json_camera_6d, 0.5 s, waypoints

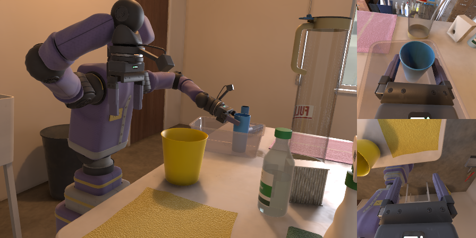R -108 -26 584, -6 97 24, -46 18 -87, 68. L 239 7 1087, 78 48 -40, -53 17 -83, 68. Camera 1126, 5 -97 -24
{"right": {"position": [-0.108, -0.026, 0.584], "rotation": [0.885, 0.158, -0.438, -0.462, 0.185, -0.867], "gripper": 0.068}, "left": {"position": [0.239, 0.007, 1.087], "rotation": [0.324, -0.862, -0.389, -0.534, 0.173, -0.828], "gripper": 0.068}}

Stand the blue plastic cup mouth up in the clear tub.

{"right": {"position": [-0.108, -0.025, 0.584], "rotation": [0.885, 0.156, -0.438, -0.462, 0.184, -0.868], "gripper": 0.068}, "left": {"position": [0.201, -0.041, 1.106], "rotation": [0.335, -0.862, -0.381, -0.527, 0.163, -0.834], "gripper": 0.068}}
